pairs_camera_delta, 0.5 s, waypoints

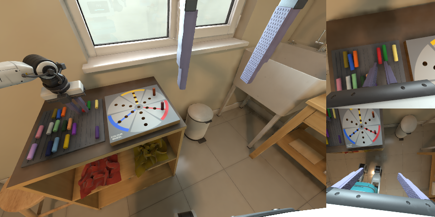R 105 -60 238, 0 70 71, 99 -11 10, 128. L -394 9 586, -8 53 85, 93 -26 26, 24. Base. Camera 451, 0 -70 -71

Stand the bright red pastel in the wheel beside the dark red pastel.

R: position x=+0 y=+0 z=+0 | L: position x=-5 y=-7 z=+5 rotation rx=+18.4 ry=-5.5 rz=+5.4 | base forward=+0 left=+0 turn_left=+0.0
